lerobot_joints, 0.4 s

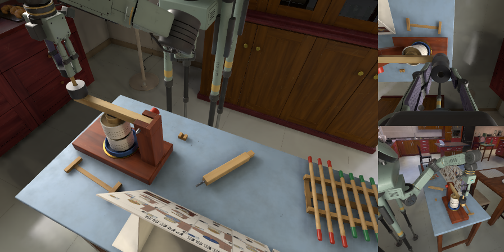R joints -30 123 68 85 56 111 113, 648 -176 1140, 0 0 -100, -3 -100 0, 41. Torso joints 617. Base. Camera 1020 371 1518, -62 -25 -75, -41 91 3
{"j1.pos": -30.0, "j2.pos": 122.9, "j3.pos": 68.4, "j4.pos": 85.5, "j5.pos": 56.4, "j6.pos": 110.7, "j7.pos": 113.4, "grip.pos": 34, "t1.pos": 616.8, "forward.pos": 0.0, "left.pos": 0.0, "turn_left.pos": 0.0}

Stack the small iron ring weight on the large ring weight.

{"j1.pos": -30.2, "j2.pos": 122.6, "j3.pos": 68.5, "j4.pos": 86.3, "j5.pos": 56.3, "j6.pos": 110.2, "j7.pos": 113.0, "grip.pos": 26, "t1.pos": 616.8, "forward.pos": -0.1, "left.pos": 0.0, "turn_left.pos": 0.0}
